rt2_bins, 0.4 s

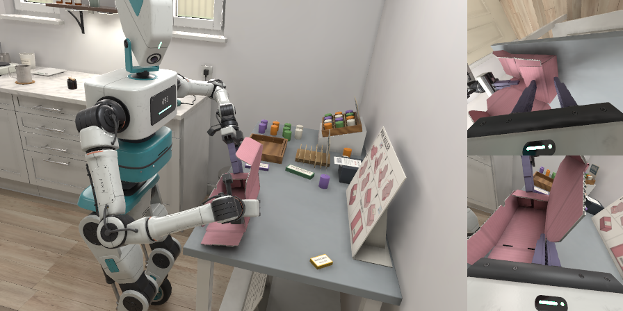R 487 -107 927, 11 86 -49, 97 0 22, 2. L 404 95 941, 38 -59 -71, 14 80 -59, 48. Base. Camera 623 -1055 1554, -19 89 -42, 97 24 7

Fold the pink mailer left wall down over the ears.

0 128 128 128 128 128 128 255 132 121 117 196 124 144 160 128 128 128
